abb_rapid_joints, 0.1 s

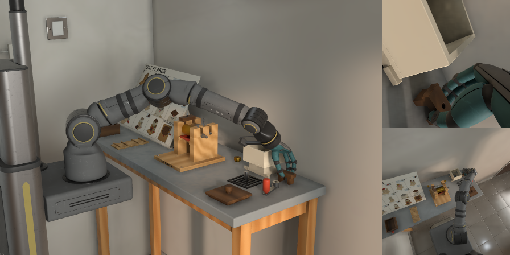R joints 21 60 -38 59 71 45 -89, 577 -371 33, 4 -30 -95, 99 13 0, 21, tips 13 22 104, 18 55 105, 3 55 105. Torso joints 460. Base. Camera -492 -1412 610, 54 79 -28, 83 -56 -1
MoveAbsJ [20.6,59.9,-38.4,58.9,71.3,44.5,-89.1], vmax, fine, tool0;
g_MoveTo 21.1;
Set_thumb [13.2,21.7,104.3];
Set_index [17.6,55.3,105.2];
Set_middle [2.9,55.5,105.3];
Set_torso [459.9];
Set_base [0.0,0.0,0.0];

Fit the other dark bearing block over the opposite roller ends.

MoveAbsJ [20.6,59.6,-38.6,58.6,70.9,45.2,-88.8], vmax, fine, tool0;
g_MoveTo 6.6;
Set_thumb [14.1,34.8,100.8];
Set_index [17.5,46.8,102.4];
Set_middle [3.2,50.6,103.5];
Set_base [0.1,-0.1,0.0];
